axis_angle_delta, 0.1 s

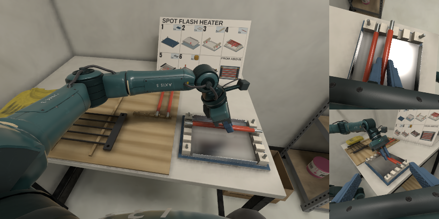R 436 -244 196, 29 91 -31, 95 -30 0, 110. L 519 -6 59, 15 -51 -85, -96 -29 0, 13. Base. Camera 104 36 470, 66 31 -68, 43 -90 0

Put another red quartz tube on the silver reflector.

right position: 0.0 0.0 0.0
left position: 0.1 0.1 -0.1; rotation: 0.46 -0.07 0.89 0.1; gripper: 0.9
